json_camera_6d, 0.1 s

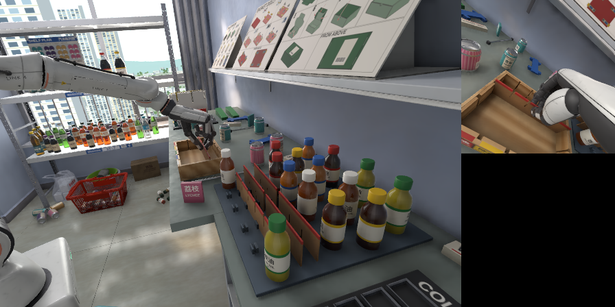R -112 -35 904, 23 88 43, 92 -33 19, 0, tips 21 56 176, 33 76 177, 9 75 178, -14 61 79, -31 59 72. Base. Camera 1219, -8 -92 -39
{"arm": {"position": [-0.112, -0.035, 0.904], "rotation": [-0.308, -0.352, 0.884, 0.924, -0.331, 0.191], "gripper": 0.000, "thumb": [0.021, 0.056, 0.176], "index": [0.033, 0.076, 0.177], "middle": [0.009, 0.075, 0.178], "ring": [-0.014, 0.061, 0.079], "little": [-0.031, 0.059, 0.072]}, "base": [0.000, 0.000, 0.000]}

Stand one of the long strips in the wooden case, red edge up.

{"arm": {"position": [-0.111, -0.037, 0.904], "rotation": [-0.307, -0.353, 0.884, 0.925, -0.329, 0.190], "gripper": 0.000, "thumb": [0.021, 0.055, 0.176], "index": [0.033, 0.077, 0.177], "middle": [0.009, 0.077, 0.178], "ring": [-0.014, 0.061, 0.079], "little": [-0.030, 0.059, 0.072]}, "base": [0.000, 0.000, 0.000]}
